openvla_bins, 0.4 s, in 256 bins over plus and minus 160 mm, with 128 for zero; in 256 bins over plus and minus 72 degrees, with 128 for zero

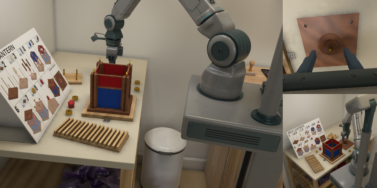R -137 -113 1453, -8 89 44, 3 -44 90, 64. Base. Camera 619, 8 -89 -44

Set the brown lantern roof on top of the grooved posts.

126 150 139 128 128 128 148 128 128 128
